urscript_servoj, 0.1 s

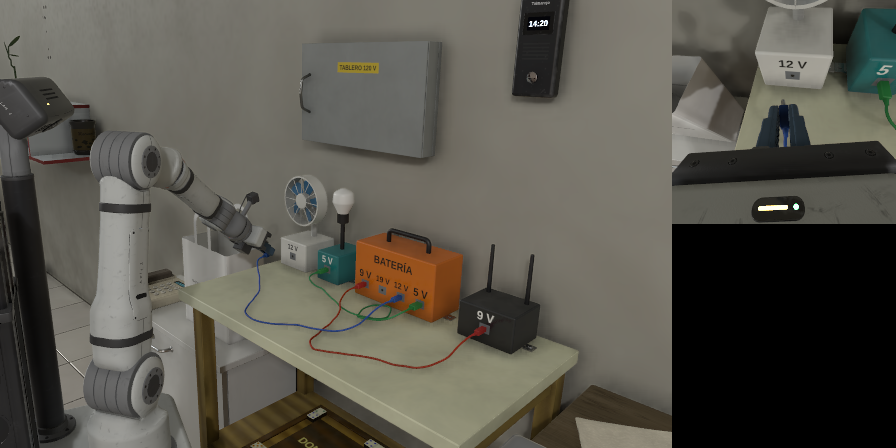R joints -49 3 121 -70 16 -100, 469 376 74, 69 38 -62, 49 -87 1, 11. Torso joints 221. Camera -4 -980 551, 43 86 -27, 90 -44 2
servoj([-0.8497, 0.0545, 2.1107, -1.2132, 0.2832, -1.7369])
rq_move(230)
set_torso([0.221])

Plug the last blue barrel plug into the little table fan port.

servoj([-0.8621, 0.1473, 2.0140, -1.1673, 0.4038, -1.6838])
rq_move(255)
